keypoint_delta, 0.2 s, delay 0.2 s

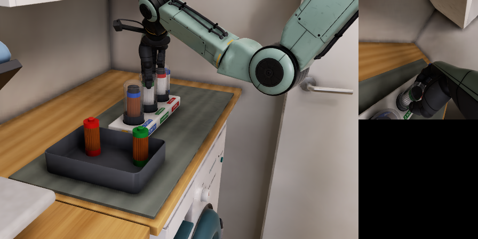R -79 329 1034, -1 100 0, -6 0 100, 47, tips 19 22 149, 31 87 150, 8 87 150, -14 51 67. Camera 474, 2 41 91, 100 -4 0

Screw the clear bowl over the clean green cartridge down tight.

R496500499497500515505500485t508544486i497477494m499480493r500499501
